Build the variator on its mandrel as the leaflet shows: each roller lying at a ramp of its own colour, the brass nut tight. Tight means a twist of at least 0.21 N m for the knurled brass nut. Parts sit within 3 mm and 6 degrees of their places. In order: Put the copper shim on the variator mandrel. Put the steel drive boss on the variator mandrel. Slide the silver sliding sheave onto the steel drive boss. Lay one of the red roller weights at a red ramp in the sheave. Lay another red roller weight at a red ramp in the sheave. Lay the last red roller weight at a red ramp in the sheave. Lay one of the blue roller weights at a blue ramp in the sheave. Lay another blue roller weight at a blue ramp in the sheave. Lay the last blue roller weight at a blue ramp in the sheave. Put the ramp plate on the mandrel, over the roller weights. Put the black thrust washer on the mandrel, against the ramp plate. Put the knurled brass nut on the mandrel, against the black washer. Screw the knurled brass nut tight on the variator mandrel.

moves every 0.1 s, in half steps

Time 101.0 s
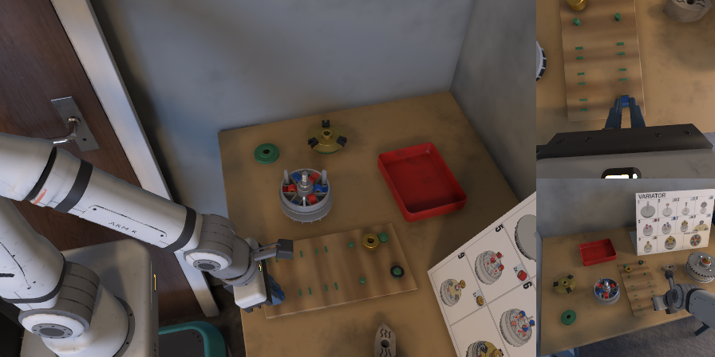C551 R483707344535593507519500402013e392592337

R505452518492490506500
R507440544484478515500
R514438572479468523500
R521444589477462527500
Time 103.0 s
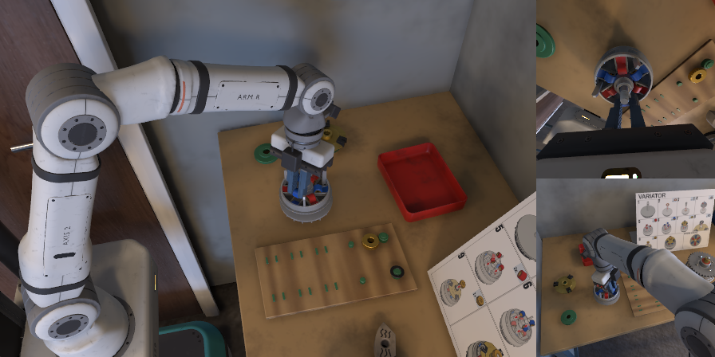C551 R494693391488597481584499445013e426602359

R500522500
R498514500
hold
R500500500
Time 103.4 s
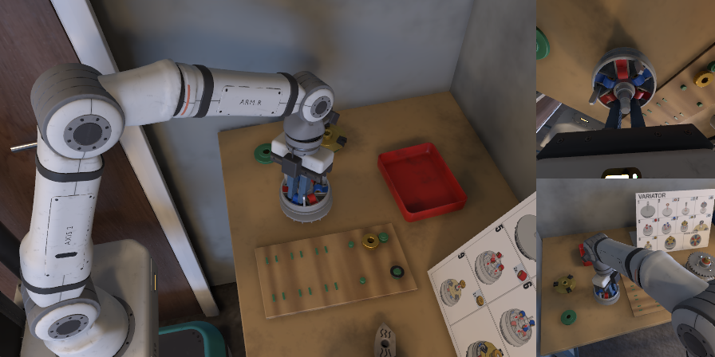C551 R494696391488597481584499446013e427603359

hold
R500498500500500500514
R500498500500500500503
R500496500
R502476502
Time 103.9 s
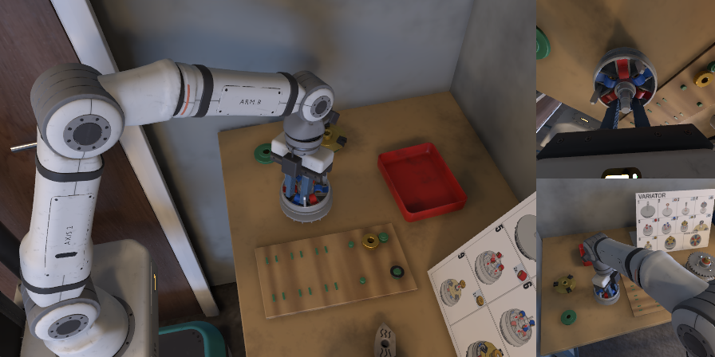C551 R494696391488597481584500446018e427603359

R504454506
R504434510502500500500
R507428518506500498500
R516442548518498489500
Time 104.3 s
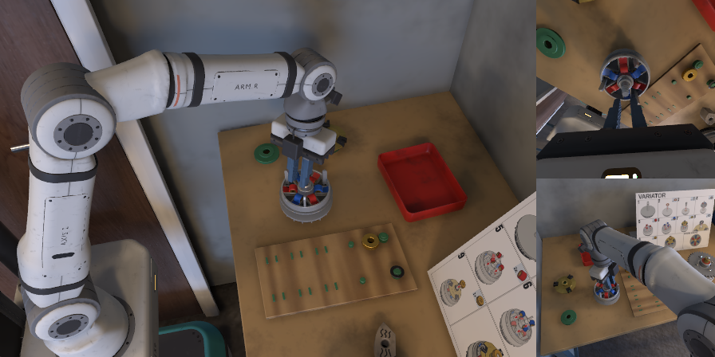C551 R495683394489598483584500446016e425601358

R527464579529496483500
R535488601535494481500
R538506609535494481500
R538518611535496481500
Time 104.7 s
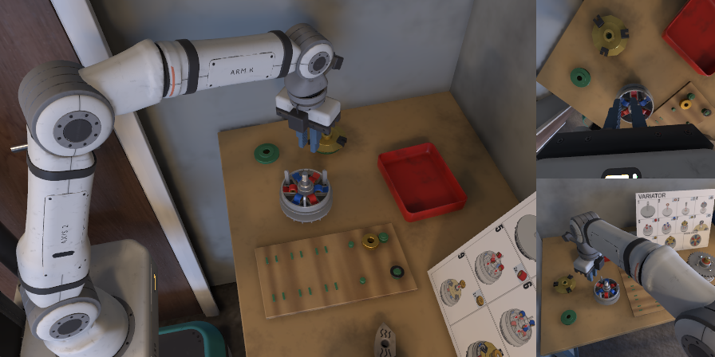C551 R501679413502600506586501449016e425602360

R538524609535496479500
R536532607535496479500
R533538601533496479500
R527542579527496483500
